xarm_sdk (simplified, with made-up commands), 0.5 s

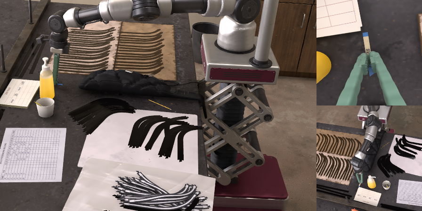R 761 93 17, 12 0 -99, -1 -100 0, 0. Camera 400 1936 1037, -3 -86 -52, -100 -1 7
arm.set_servo_cartesian([761.2, 93.4, 17.1, 179.9, -6.8, -0.8])
arm.set_gripper_position(0)

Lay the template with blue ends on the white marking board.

arm.set_servo_cartesian([761.1, 91.9, 38.4, 179.8, -6.8, -0.7])
